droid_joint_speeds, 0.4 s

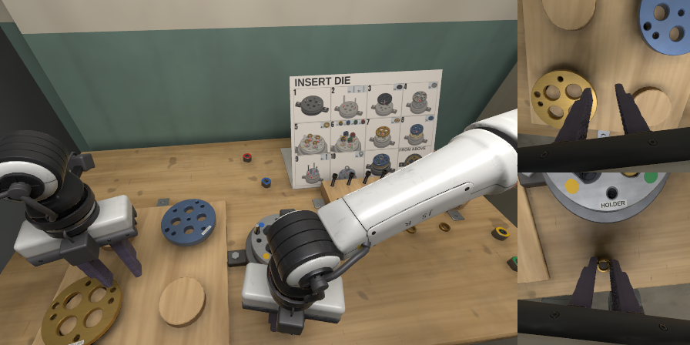R joints 99 15 -114 125 -95 67 -65, 284 -37 16, 0 0 -100, -11 -99 0, 21. L joints 105 65 -112 131 -91 80 -92, 339 256 70, 0 0 -100, 40 -92 0, 38. Torso joints 385. Base. Camera 153 3 502, 73 3 -68, 3 -100 0

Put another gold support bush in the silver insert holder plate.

[0.23, 0.10, 0.32, -0.36, 0.53, 0.26, -0.54, 1.00, 0.00, 0.00, 0.00, 0.00, 0.00, 0.00, 0.00, 0.71, 0.000, 0.000, 0.000, 0.000]
